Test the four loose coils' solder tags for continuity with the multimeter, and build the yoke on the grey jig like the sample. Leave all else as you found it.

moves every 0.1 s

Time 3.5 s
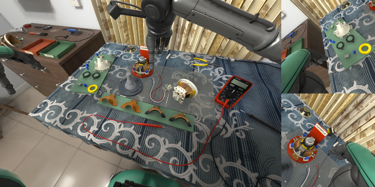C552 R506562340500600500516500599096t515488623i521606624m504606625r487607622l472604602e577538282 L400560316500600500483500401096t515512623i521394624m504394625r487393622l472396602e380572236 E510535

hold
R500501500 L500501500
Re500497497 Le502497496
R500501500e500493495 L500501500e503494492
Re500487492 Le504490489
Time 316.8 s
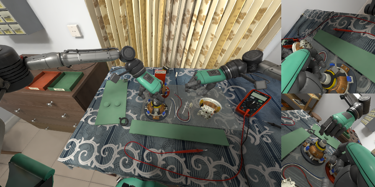C547 R549594333465594501406465502022t517521606i517573608m506544574r490540566l478539559e605549255 L502598326501600500415501553033t516486611i515421610m506456574r490460566l479460559e409535306 E518536

L486506495500520500500t499502502i500501498r501500500
L486506495500521500500t500500496i500500499
L487507495499521500500t500495496i500504499m500500499r500500499l500500499
L487506495499521501500t501486495i502512497m500500497r500500497l500500497
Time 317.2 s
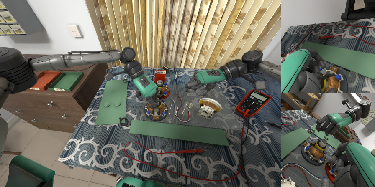C547 R549594333465594501406465502022t517521606i517573608m506544574r490540566l478539559e605549255 L497601324501600499433502574027t515483610i516424608m506456574r490460565l479460559e410537307 E518536

L487506494499520501500t500501500i500499500m500500501r499500500l500500501
L487505495500520501500t500505498i499494500m500500501
L487506495500520500500m500500502r500500502l500500502e506500503
L487506495500521500500e506499503
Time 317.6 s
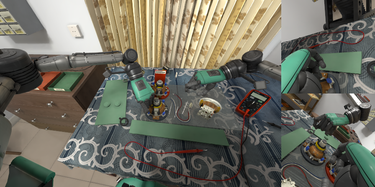C547 R549594333465594501406465502022t517521606i517573608m506544574r490540566l478539559e605549255 L491603322501600499457502590031t516485608i516421608m506456574r490460566l479461560e413538308 E518536

L487506494500521501500e506500503
L487506494500521501500e506501503
L487506494499520501500
L487506495499520500500
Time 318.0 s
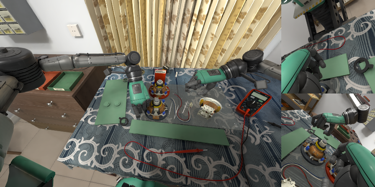C547 R549594332465594501406465502022t517521606i517573608m506544574r490540566l478539559e605549255 L486605319500600498484502599031t516485608i516421608m506456574r490460566l478461560e415538309 E518536

L487506495500520500500
L487506495500521501500
L487506495500521501500
L487506495500520501500e504498501
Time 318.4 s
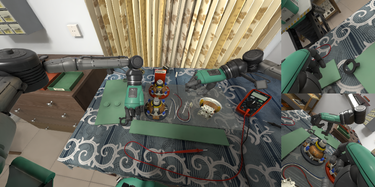C547 R549594333465594501406465502022t517521606i517573608m506544574r490540566l478539559e606549255 L481608317500600498513502599031t516485608i516421608m506456574r490460566l478461560e416539309 E518536

L487506494500520500500e503497501
L487505494500521500500
L487506494499521501500
L487505495500520501500
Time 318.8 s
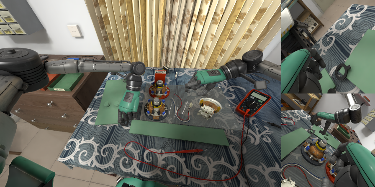C547 R549594333465594501406465502022t517521606i517573608m506544574r490540566l478539559e605549255 L476610315499600497540503592031t516485608i516421608m506456574r490460566l478461560e417539310 E518536

L487506495500520501500
L486507494500520501500
L488509495500518500500
L491512496500514500500
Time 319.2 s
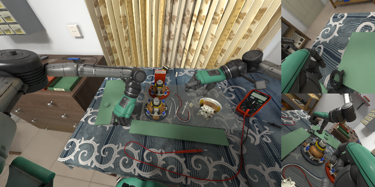C547 R549594333465594501406465502022t517521606i517573608m506544574r490540566l478539559e605549255 L470614313498600498562503578031t516485608i516421608m506456574r490460566l478461560e416539309 E518536

L495512498500509500500
hold
hold
hold
L500506500e503499501
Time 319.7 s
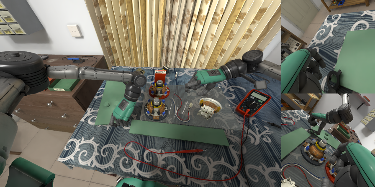C547 R549594333465594501406465502022t517521606i517573608m506544574r490540566l478539559e605549255 L470616313498600498567503575031t516485608i516421608m506456574r490460566l478461560e417541309 E518536

L500512500
L500514500
L500512499500501500500
L500510500
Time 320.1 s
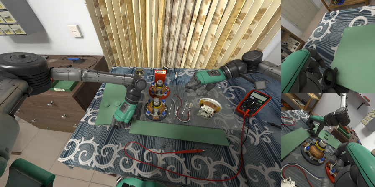C547 R549594333465594501406465502022t517521606i517573608m506544574r490540566l478539559e605549255 L470621313498600498567503574031t516485608i516421608m506456574r490460566l478461560e418542310 E518536

L500508500
L500505500
hold
hold
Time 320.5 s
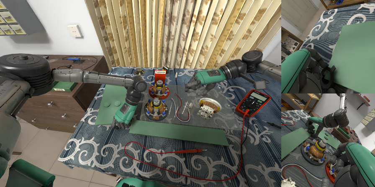C547 R549594333465594501406465502022t517521606i517573608m506544574r490540566l478539559e605549255 L470623313498600498567502574031t516484607i516421608m506456574r490460566l478461560e418543310 E518536

Lt500498499i500503499
Lt501496499i501505499
Lt501495500i501505500
Lt501495500i501505500
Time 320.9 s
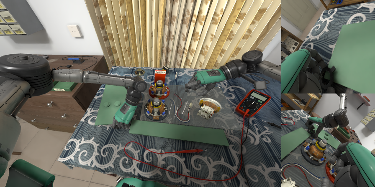C547 R549594333465594501407465502022t517521606i517573608m506544574r490540566l478539559e605549255 L470623313498600498567502574026t516482606i517425608m506456574r490460566l478461560e418543310 E518536

Lt500499500i500501500
Lt500498499i500502499m500500498r500499498l500500499
Lt500497499i500503499m500500497r500500497l501500497
Lt500496500i500504499m500500497r500500497
Lm500500497r500500497l501500497
Lm500500497r500500497
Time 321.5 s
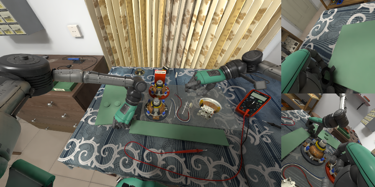C547 R549594333465594501406465502022t517521606i517573608m506544574r490540566l478539559e605549255 L470623313498600498567503574024t516480606i516426607m506456571r490460562l479460556e418543310 E518536

Lm500500497r500500497l500500498
hold
Lm500500497r500499498l500499498
hold
hold
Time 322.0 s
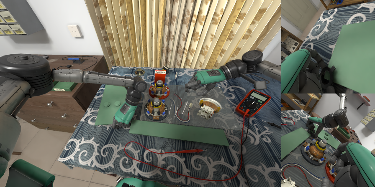C547 R549594333465594501406465502022t517521606i517573608m506544574r490540566l478539559e605549255 L470623313498600498567503574024t516480606i516426607m506456566r491459559l479460553e418543310 E518536

L499498499m500499498r499499499l500499499
L499495499
L500489499
L500485500
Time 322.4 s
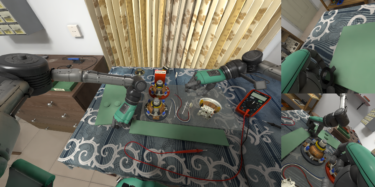C547 R549594333465594501406465502022t517521606i517573608m506544574r490540566l478539559e605549255 L470622313498600498567503574025t516481607i516426607m506455565r490459558l478459553e418542310 E518536

L500483500
L500484500
L500489499
hold
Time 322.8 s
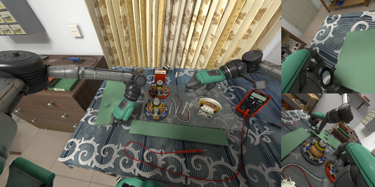C547 R549594333465594501406465502022t517521606i517573608m506544574r490540566l478539559e605549255 L470615313498600498567503574025t516481607i516426607m506455564r490458558l478459553e417540309 E518536

hold
hold
L503497501500494500500
L505494502500487499500e498496500
L507491503500482498500
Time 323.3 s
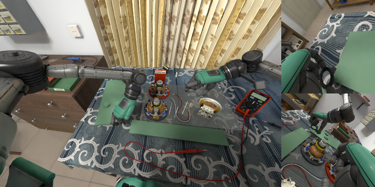C547 R549594333465594501406465502022t517521606i517573608m506544574r490540566l478539559e605549255 L471614313498600498561503579025t516481607i516426607m506455564r490458558l478459553e416540309 E518536

L507490504500481498500
L507489504499480498500
L507490503499480498500
L507490502500480497500
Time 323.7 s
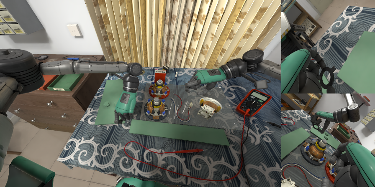C547 R549594333465594501406465502022t517521606i517573608m506544574r490540566l478539559e606549255 L474610314501600497538502593025t516481607i516426607m506455564r490458558l478459553e414539308 E518536

L508490503500480497500
L507491503500480498500e490496495
L508491503500480498500
L508491503500480498500
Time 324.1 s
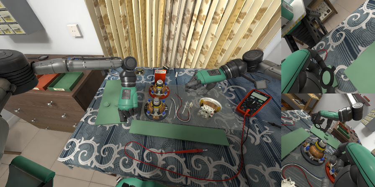C547 R549594333465594501406465502022t517521606i517573608m506544574r490540566l478539559e605549255 L477607316505600498511501599025t516481607i516426607m506455564r490458558l478459553e410538306 E518536

L509491503500480497500
L508492504501480497500
L509492503501480498500
L509493503501480498500
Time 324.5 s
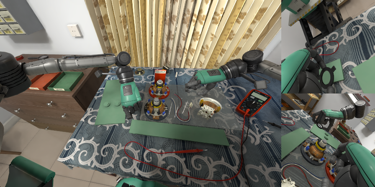C547 R549594333465594501406465502022t517521606i517573608m506544574r490540566l478539559e605549255 L481603317508600501483500599025t516481607i516426607m506455564r490458558l478459553e406538304 E518536

L510493503501481498500e492496495
L510494504501480498500e491495494
L511494504501480498500
L511495504501480498500
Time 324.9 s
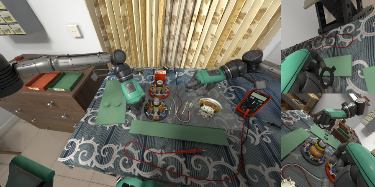C547 R549594333465594501406465502022t517521606i517573608m506544574r490540566l478539559e605549255 L485601319509600505457500590025t516481607i516426607m506455564r490458558l478459553e403537302 E518536

L511495504501481498500
L511494504502480498500
L511494503502480498500
L511494503502480498500
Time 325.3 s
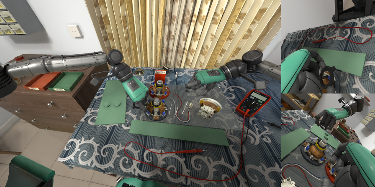C547 R549594333465594500406465502022t517521606i517573608m506544574r490540566l478539559e605549255 L489599321509599509434499575025t516481607i516426607m506455564r490458558l478459553e399537300 E518536

L511495504502480498500
L511495504502480499500e495494496
L512495504502480499500e496492497
L512494504502481499500
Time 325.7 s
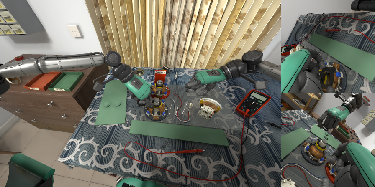C547 R549594333465594501406465502022t517521606i517573608m506544574r490540566l478539559e605549255 L494597323507599514416498554025t516481607i516426607m506455564r490458558l478459553e398535298 E518536

L511495504502480500500
L511496504502480500500
L512497504503480500500
L512498503503480500500
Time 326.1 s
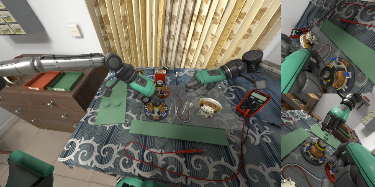C547 R549594333465594501406465502022t517521606i517573608m506544574r490540566l478539559e606549255 L498596325502598518404497529025t516481607i516426607m506455564r490458558l478459553e398533298 E518536

L512498503502480500500
L512500504502480499500
L513501504502480500500e509493507
L513502504502480500500e514493509
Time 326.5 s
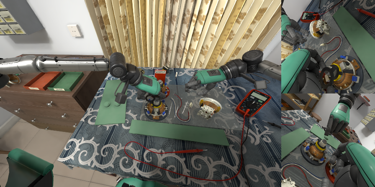C547 R549594333465594501406465502022t517521606i517573608m506544574r490540566l478539559e605549255 L503596326497598521400496502025t516481607i516426607m506455564r490458558l478459553e400531300 E518536

L513503504502480500500e516494510
L513503505502480500500
L512504504502480500500
L510506504502483500500
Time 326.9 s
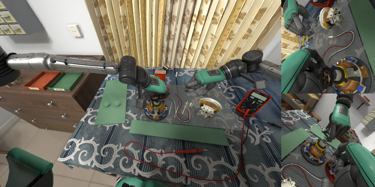C547 R549594333465594501406465502022t517521606i517573608m506544574r490540566l478539559e605549255 L508597328490597521403496475025t516481607i516426607m506455564r490458558l478459553e407529305 E518536

L508509503502487500500
L505509501501493500500
L502507500
hold
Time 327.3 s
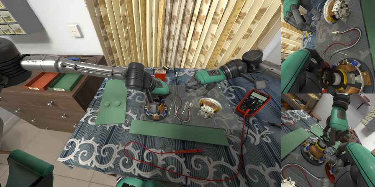C547 R549594333465594501406465502022t517521606i517573608m506544574r490540566l478539559e605549255 L510601329487597522407496464025t516481607i516426607m506455564r490458558l478459553e411531307 E518536

hold
hold
L499503501500499500500
L499505501
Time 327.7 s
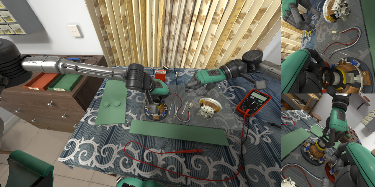C547 R549594333465594501406465502022t517521606i517573608m506544574r490540566l478539559e605549255 L510602329487597521407496463025t516481607i516426607m506455564r490458558l478459553e411531307 E518536

L499507501
L499506500
L499505500
hold
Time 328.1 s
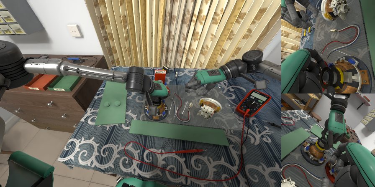C547 R549594333465594501406465502022t517521606i517573608m506544574r490540566l478539559e605549255 L509604330487597521407496463025t516481607i516426607m506455564r490458558l478459553e411533307 E518536

L500500500
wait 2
L501500499
L501502499500501500500
L501503499
L500503500
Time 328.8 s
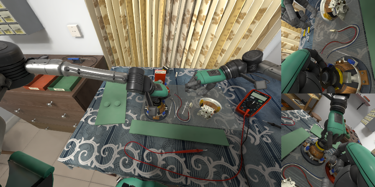C547 R549594333465594501406465502022t517521606i517573608m506544574r490540566l478539559e605549255 L510604329487597522407496463025t516481607i516426607m506455564r490458558l478459553e411533307 E518536

hold
hold
hold
L500501500
L499502500
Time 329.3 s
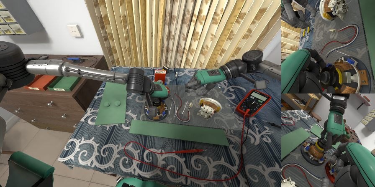C547 R549594333465594501406465502022t517521606i517573608m506544574r490540566l478539559e605549255 L510605330487597522407496464025t516481607i516426607m506455564r490458558l478459553e411533307 E518536

L499503500
L499503499
hold
hold
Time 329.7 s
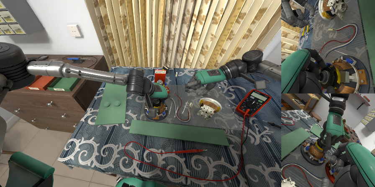C547 R549594333465594501406465502022t517521606i517573608m506544574r490540566l478539559e605549255 L509606329487597521407496463025t516481607i516426607m506455564r490458558l478459553e411534307 E518536

L500500500
hold
hold
L500500500
L500501500
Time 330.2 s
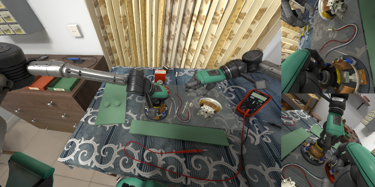C547 R549594333465594501406465502022t517521606i517573608m506544574r490540566l478539559e605549255 L509606330487597521407496464025t516481607i516426607m506455564r490458558l478459553e411534307 E518536

L500502500t501496499i500503500r500499499
L500503500
hold
hold
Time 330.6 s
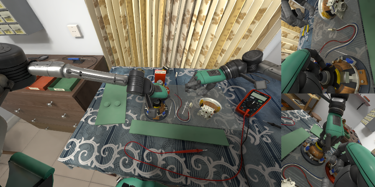C547 R549594333465594501406465502022t517521606i517573608m506544574r490540566l478539559e605549255 L510607330488597522407496464025t516480606i516426608m506455563r490458557l478459552e412534307 E518536

hold
L500501500t500498500i500502500
L500500499t499500500i500501500m500500501
L500499499t499501500i500499500m500500501
Lt499502500i500498499m500499500
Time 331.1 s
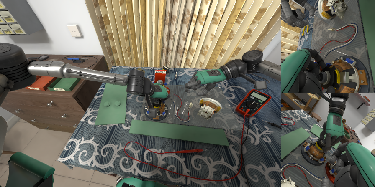C547 R549594333465594501406465502022t517521606i517573608m506544574r490540566l478539559e605549255 L510607330487597521407496464026t516481607i516425608m506455564r490458557l478459552e412534307 E518536

L499499500t499502501i500498500m500500499
L499498500t500502501i500498500
L500498500t501501500i500498500m500501501r500500501
Lt501501500m500501505r500500503l500501502
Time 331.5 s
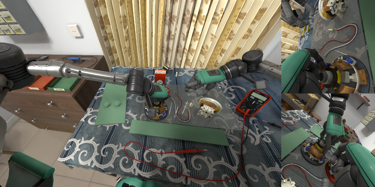C547 R549594333465594501406465502022t517521606i517573608m506544574r490540566l478539559e605549255 L509606330487597521407496464030t516483607i516422608m506455563r490458558l478459552e411534307 E518536

L500497500m500500506r500500504l501503503
L500494500t500501500m500500506r500500504l501502503
L500488500m500500505r500500502l500500502e499491499
L500485500m500501505r500500502l500500502
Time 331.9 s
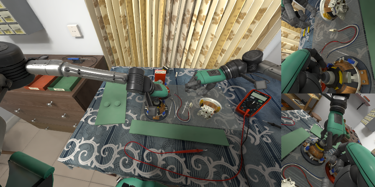C547 R549594333465594501406465502022t517521606i517573608m506544574r490540566l478539559e605549255 L509604330487597521407496464031t516484607i516422608m506456571r490458562l479461556e411533307 E518536

L500484500r500500502
L500487499l500500502
L500491500
Lr500501501l500500502
